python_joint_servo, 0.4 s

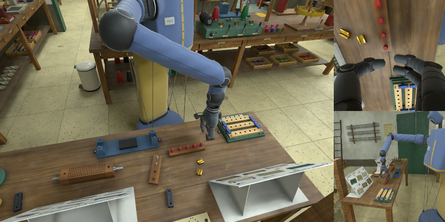R joints 103 37 -124 108 -62 1 12, 722 -224 106, 1 0 -100, -83 56 -1, 18, tips 0 -21 159, 15 20 160, -15 20 160. Torso joints 759. Base. Camera 1098 -800 880, -57 45 -68, 60 80 2
arm.servo_j([1.793, 0.654, -2.166, 1.882, -1.077, 0.019, 0.204])
arm.gripper.move(0.018)
arm.move_thumb(0.000, -0.021, 0.159)
arm.move_index(0.015, 0.020, 0.160)
arm.move_middle(-0.015, 0.020, 0.160)
torso.move(0.759)
base.move(0.000, 0.000, 0.000)

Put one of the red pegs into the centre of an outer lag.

arm.servo_j([1.783, 0.667, -2.222, 1.856, -1.027, 0.003, -0.025])
arm.move_index(0.015, 0.019, 0.160)
